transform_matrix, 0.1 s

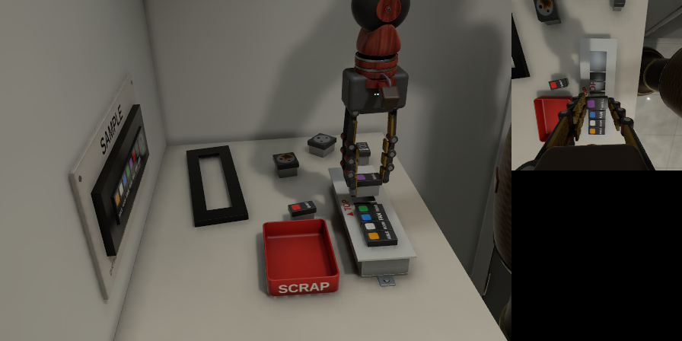R 420 205 113, 0 1 -100, -89 -46 -1, 46. Camera 301 942 544, 35 -79 -50, -92 -38 -5
matrix: 0.459 -0.889 0.005 0.420 -0.889 -0.459 0.014 0.205 -0.010 -0.011 -1.000 0.113; gripper: 0.046

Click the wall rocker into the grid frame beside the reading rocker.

matrix: 0.415 -0.910 0.003 0.419 -0.910 -0.415 0.013 0.206 -0.011 -0.008 -1.000 0.105; gripper: 0.032
